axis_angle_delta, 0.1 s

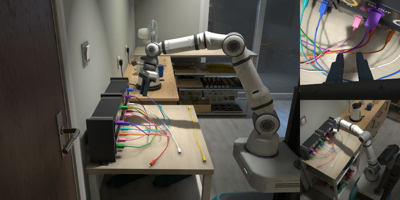R 646 -131 167, 24 11 -97, 41 -91 0, 22. Base. Camera 637 1154 624, -2 -93 -36, -100 2 -1

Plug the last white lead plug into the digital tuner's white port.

position: -2.5 4.8 -0.6; rotation: 0.02 0.01 1.00 9.5
